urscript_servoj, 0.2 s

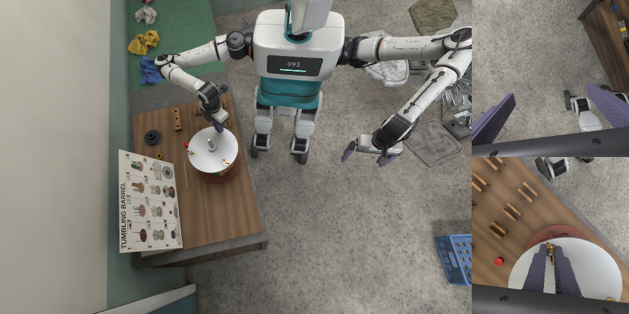R joints 73 71 -61 130 -86 104 92, 336 -292 203, 0 0 -100, 55 83 -1, 14. L joints -35 131 32 107 120 -72 36, 428 311 240, 0 0 -100, 0 -100 0, 128. Torso joints 392. Base. Camera 860 -25 1163, -38 -16 -91, -18 98 -10
servoj([1.2689, 1.2358, -1.0602, 2.2684, -1.5018, 1.8107, 1.6011]) # right
rq_move(227) # right
servoj([-0.6039, 2.2919, 0.5610, 1.8753, 2.0907, -1.2576, 0.6303]) # left
rq_move(0) # left
set_torso([0.392])
set_base([0.000, 0.000, 0.0000])

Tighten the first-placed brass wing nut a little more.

servoj([1.2688, 1.2358, -1.0602, 2.2685, -1.5018, 1.8107, 1.5959]) # right
rq_move(188) # right
set_base([0.000, 0.000, 0.0001])
